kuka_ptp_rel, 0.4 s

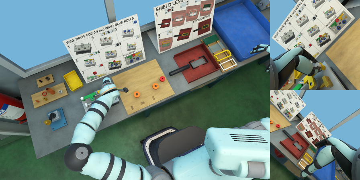R joints -18 97 77 118 147 -123 76, 320 -393 347, 0 0 -100, 100 0 0, 81, tips 13 -10 103, 18 89 104, 3 89 105. L joints 116 71 -117 106 82 -50 85, 573 245 104, 1 0 -100, -100 -1 -1, 3, tips 12 -28 104, 13 -49 105, 6 -38 53. Torso joints 230. Base. Camera 243 240 966, 28 -13 -95, -42 -91 0

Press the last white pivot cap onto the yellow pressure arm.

R: PTP_REL {A1 -0.01, A2 -0.16, A3 0.18, A4 0.12, A5 0.16, A6 -0.21, A7 0.13}
L: PTP_REL {A1 0.42, A2 0.26, A3 0.11, A4 0.26, A5 0.38, A6 -0.40, A7 -0.06}
L: GRIP(6.5)
L: SET_thumb({thumb_x -3.1, thumb_y 23.9, thumb_z 8.1})
L: SET_index({index_x -4.1, index_y -21.7, index_z 9.2})
